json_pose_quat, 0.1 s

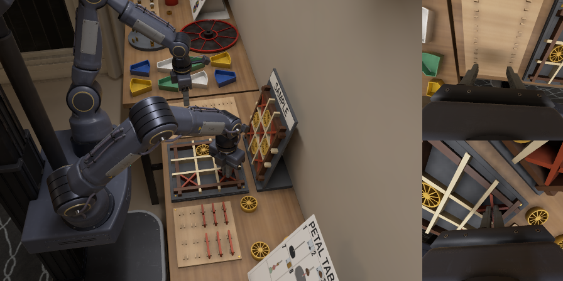R 506 -57 38, 0 0 -100, 71 -71 0, 5. L 401 274 112, 0 0 -100, 4 -100 0, 64. Base. Camera 372 -904 1073, 7 69 -72, 99 -13 -3
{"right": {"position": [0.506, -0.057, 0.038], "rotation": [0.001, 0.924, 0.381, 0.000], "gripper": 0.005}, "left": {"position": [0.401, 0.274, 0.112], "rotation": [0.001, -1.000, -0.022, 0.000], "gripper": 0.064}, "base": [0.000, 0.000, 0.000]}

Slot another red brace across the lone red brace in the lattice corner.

{"right": {"position": [0.506, -0.057, 0.037], "rotation": [0.001, 0.924, 0.382, 0.001], "gripper": 0.022}}
